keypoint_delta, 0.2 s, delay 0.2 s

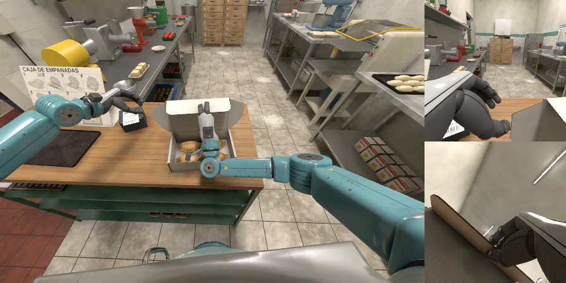R -33 330 446, -9 5 99, 0 -100 5, 0, tips 16 44 124, 24 56 126, 4 57 127. L -278 327 458, 66 68 33, 28 18 -94, 34, tips 15 -22 124, 21 -71 125, 4 -71 125. Base. Camera 558, 0 76 65, 100 0 0

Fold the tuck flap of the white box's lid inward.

R500514501498493501498493499t502521490i495484493m501489496 L500501501499499504501501496t500500500i500500500m500500500 B500500500
